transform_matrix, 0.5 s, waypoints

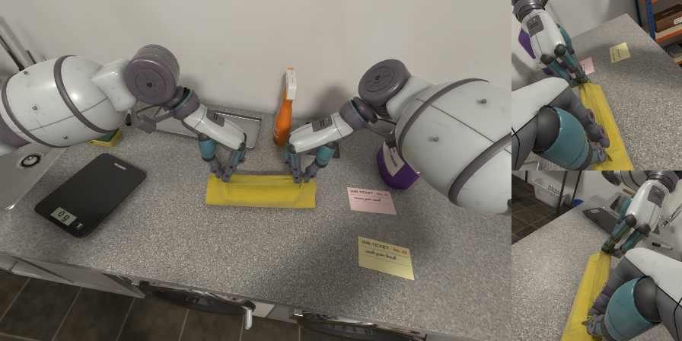R 715 -320 1020, -13 -2 -99, -8 100 -1, 0, tips 20 47 154, 25 65 155, 5 61 155. L 683 -135 1020, -13 -2 -99, -24 97 1, 0, tips 20 -49 154, 32 -63 155, 5 -62 155. Base. Camera 354 -244 1473, 61 6 -79, 18 -98 7
right matrix: -0.989 -0.077 -0.129 0.715 -0.075 0.997 -0.022 -0.320 0.130 -0.012 -0.991 1.020; gripper: 0.000; thumb: 0.020 0.047 0.154; index: 0.025 0.065 0.155; middle: 0.005 0.061 0.155
left matrix: -0.962 -0.239 -0.130 0.683 -0.238 0.971 -0.022 -0.135 0.132 0.010 -0.991 1.020; gripper: 0.000; thumb: 0.020 -0.049 0.154; index: 0.032 -0.063 0.155; middle: 0.005 -0.062 0.155
base: 0.000 0.000 0.000

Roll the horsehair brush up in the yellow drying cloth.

right matrix: -0.980 -0.079 -0.183 0.756 -0.073 0.997 -0.039 -0.314 0.186 -0.024 -0.982 0.971; thumb: 0.024 0.075 0.144; index: 0.028 0.045 0.147; middle: 0.006 0.053 0.150
left matrix: -0.953 -0.242 -0.184 0.724 -0.241 0.970 -0.028 -0.128 0.185 0.018 -0.983 0.971; thumb: 0.024 -0.075 0.144; index: 0.029 -0.046 0.148; middle: 0.006 -0.053 0.151
